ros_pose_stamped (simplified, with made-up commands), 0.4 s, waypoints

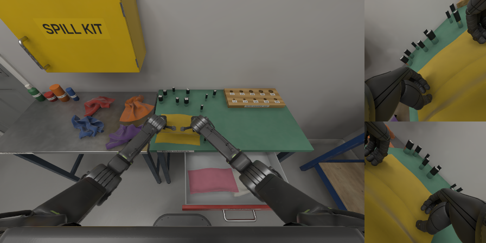R 597 -66 834, 5 1 -100, 100 0 5, 22, tips 12 21 104, 18 56 106, 3 56 105, -11 57 102, -23 58 92. L 605 104 833, 6 0 -100, -100 0 -6, 10, tips 13 -32 103, 18 -54 105, 3 -54 105, -11 -54 102, -23 -55 92. Base. Head 0 52. Camera 129 0 1496, 61 0 -79, 0 -100 0
right_pose: {position: {x: 0.5967, y: -0.0657, z: 0.8344}, orientation: {x: 0.707, y: 0.707, z: 0.020, w: 0.016}}
right_gripper: {position: 0.0224}
right_thumb: {thumb_x: 0.0123, thumb_y: 0.0213, thumb_z: 0.1044}
right_index: {index_x: 0.0177, index_y: 0.0561, index_z: 0.1055}
right_middle: {middle_x: 0.0035, middle_y: 0.0565, middle_z: 0.1052}
right_ring: {ring_x: -0.0106, ring_y: 0.0569, ring_z: 0.1023}
right_little: {little_x: -0.0234, little_y: 0.0585, little_z: 0.0916}
left_pose: {position: {x: 0.6047, y: 0.1041, z: 0.8326}, orientation: {x: -0.706, y: 0.708, z: -0.020, w: 0.023}}
left_gripper: {position: 0.0100}
left_thumb: {thumb_x: 0.0128, thumb_y: -0.0315, thumb_z: 0.1028}
left_index: {index_x: 0.0176, index_y: -0.0540, index_z: 0.1053}
left_middle: {middle_x: 0.0033, middle_y: -0.0543, middle_z: 0.1051}
left_ring: {ring_x: -0.0105, ring_y: -0.0541, ring_z: 0.1019}
left_little: {little_x: -0.0230, little_y: -0.0553, little_z: 0.0919}
base: {forward: 0.0000, left: 0.0000, turn_left: 0.000}
head: {pan: 0.000, tilt: 0.908}

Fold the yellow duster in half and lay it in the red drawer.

right_pose: {position: {x: 0.5901, y: -0.0669, z: 0.8324}, orientation: {x: 0.707, y: 0.707, z: 0.019, w: 0.016}}
right_gripper: {position: 0.0378}
right_thumb: {thumb_x: 0.0124, thumb_y: 0.0094, thumb_z: 0.1044}
right_index: {index_x: 0.0177, index_y: 0.0598, index_z: 0.1055}
right_middle: {middle_x: 0.0035, middle_y: 0.0599, middle_z: 0.1052}
right_ring: {ring_x: -0.0106, ring_y: 0.0589, ring_z: 0.1023}
right_little: {little_x: -0.0234, little_y: 0.0621, little_z: 0.0916}
left_pose: {position: {x: 0.5982, y: 0.1049, z: 0.8298}, orientation: {x: -0.706, y: 0.708, z: -0.019, w: 0.022}}
left_gripper: {position: 0.0367}
left_thumb: {thumb_x: 0.0126, thumb_y: -0.0078, thumb_z: 0.1047}
left_index: {index_x: 0.0176, index_y: -0.0591, index_z: 0.1054}
left_middle: {middle_x: 0.0033, middle_y: -0.0593, middle_z: 0.1052}
left_ring: {ring_x: -0.0105, ring_y: -0.0603, ring_z: 0.1020}
left_little: {little_x: -0.0229, little_y: -0.0619, little_z: 0.0919}
base: {forward: -0.0001, left: -0.0001, turn_left: 0.000}
head: {pan: -0.002, tilt: 0.908}
